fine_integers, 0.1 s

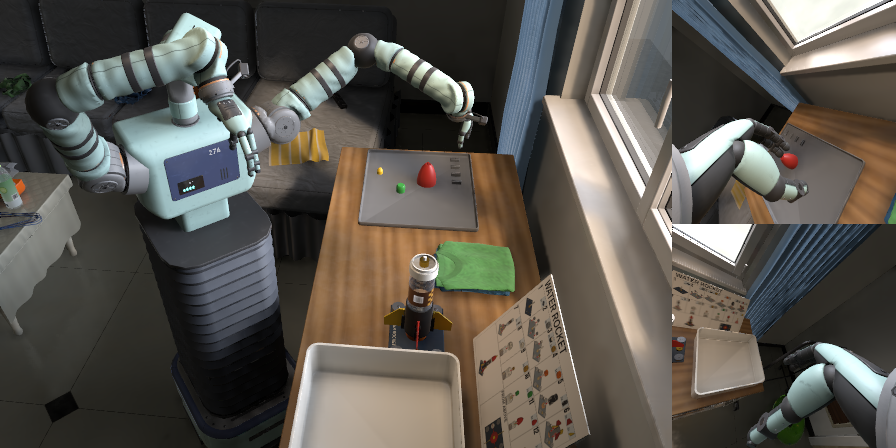R 405 -11 644, 0 0 -100, 100 0 0, 81, tips 13 -10 103, 18 89 104, 3 90 105. L 271 712 369, 0 0 -100, 55 -83 0, 43, tips 13 -11 104, 18 -67 105, 4 -68 105. Base. Camera 1295 -353 1242, -66 40 -63, 54 84 -2
40461,-1067,64402,-22212,-22216,22,8060,1261,-1035,10330,1782,8899,10428,340,8962,10528,27132,71176,36892,30047,9031,47,4335,1251,-1138,10446,1771,-6712,10511,360,-6753,10528,0,0,0

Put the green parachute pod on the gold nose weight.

40436,-1012,64413,-22219,-22221,11,8060,1258,-1031,10331,1784,8895,10429,337,8960,10529,22140,73626,34695,28897,12255,-159,4310,1258,-1119,10446,1769,-6730,10513,362,-6756,10523,2,-1,2
